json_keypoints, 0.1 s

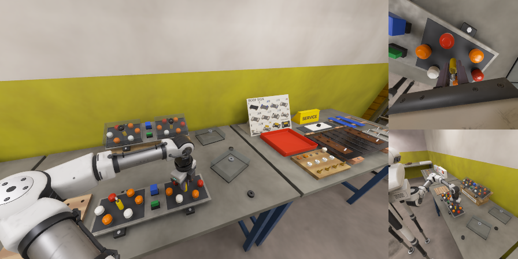R 606 -89 69, 0 0 -100, 64 -77 0, 16. Base. Camera 256 -26 582, 81 -25 -53, -29 -96 0
{"arm": {"points": [606.1, -89.4, 189.3, 594.8, -75.3, 69.3, 617.8, -102.9, 69.3]}, "base": [0.0, 0.0, 0.000]}

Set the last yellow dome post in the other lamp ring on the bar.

{"arm": {"points": [605.9, -89.5, 188.7, 589.2, -68.8, 68.7, 623.0, -109.5, 68.7]}, "base": [0.0, 0.3, 0.000]}
